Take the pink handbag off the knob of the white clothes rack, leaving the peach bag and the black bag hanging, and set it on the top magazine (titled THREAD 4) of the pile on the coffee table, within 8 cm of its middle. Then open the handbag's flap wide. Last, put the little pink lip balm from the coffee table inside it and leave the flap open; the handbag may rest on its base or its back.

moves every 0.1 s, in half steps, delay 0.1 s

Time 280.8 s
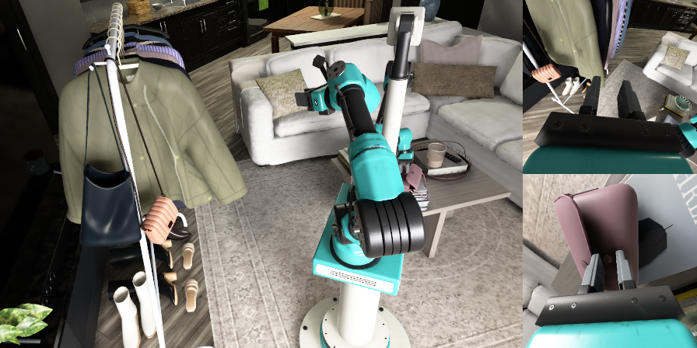C534 R676791660510595472413522544022 L523605501435526572574500567029

hold
R500500500500500500500
hold
hold
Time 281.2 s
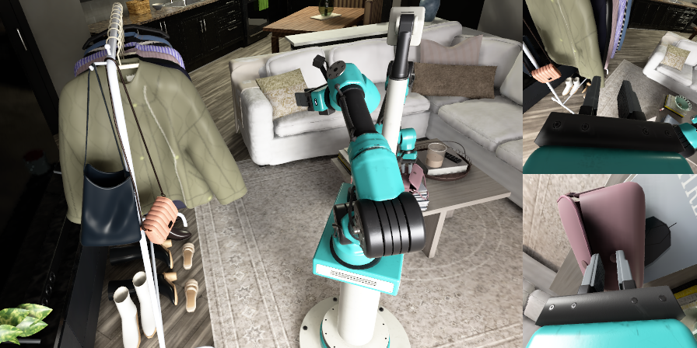C534 R678791659506596473413519545022 L523605501435526572574500567029

R525498487504502507478
R550494473506504513500
R551494470508504516500
R537496479510504518500
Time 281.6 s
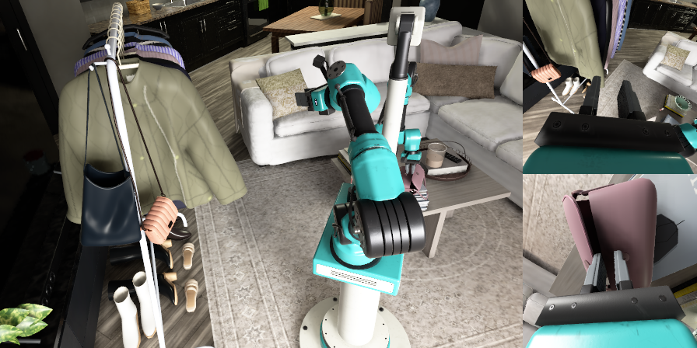C534 R683790656502597475413513547012 L523605501435526572574500567029

R523504488508502512500
R515512493
R509524495
R509530495
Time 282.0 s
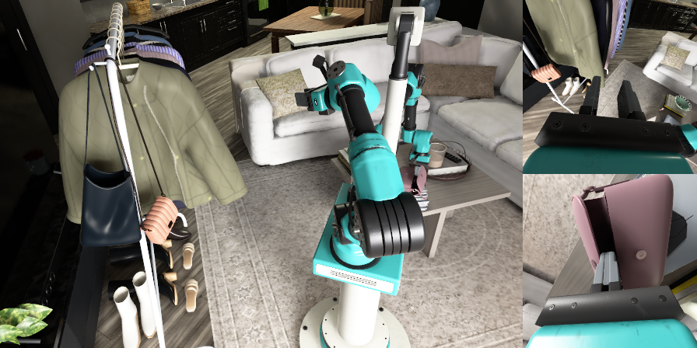C534 R689791653493598481413503549000 L523605501435526572574500567029

R503522497
hold
R497514499
hold
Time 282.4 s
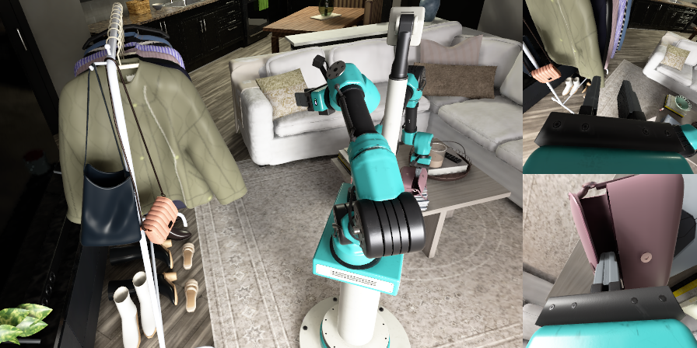C534 R690794653493598481413504549000 L523605501435526572574500567029

hold
hold
R502502499501500504540
R502504499503502508540
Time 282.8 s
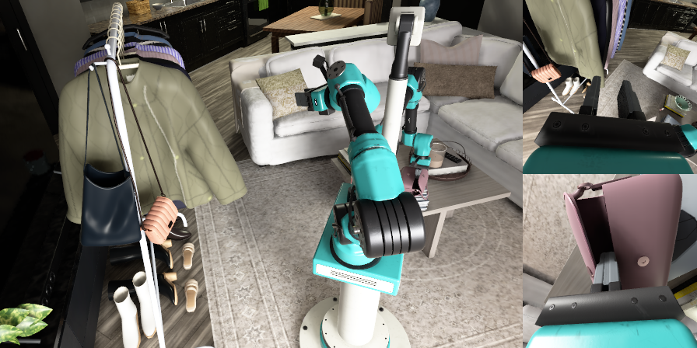C534 R690795653493598481413503549000 L523605501435526572574500567029

R504504499505502509540
R502504499506504511540
R500502500506504511540
R498502501506504511540
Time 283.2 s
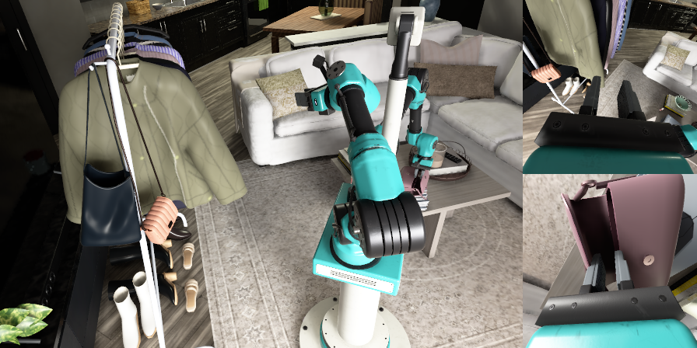C534 R691795652485598484414495550020 L523605501435526572574500567029

R501502502504504507540
R501502502504504505540
R501502502503502503540
R501502502501502502540
